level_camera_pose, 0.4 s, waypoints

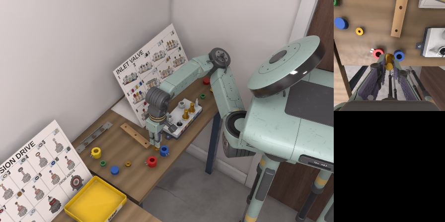R -17 1299 997, -1 100 0, 58 1 82, 17. Base. Camera 2178, 1 75 66, 100 -2 0
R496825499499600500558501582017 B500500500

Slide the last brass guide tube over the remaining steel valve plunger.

R516819533500600500558500582008
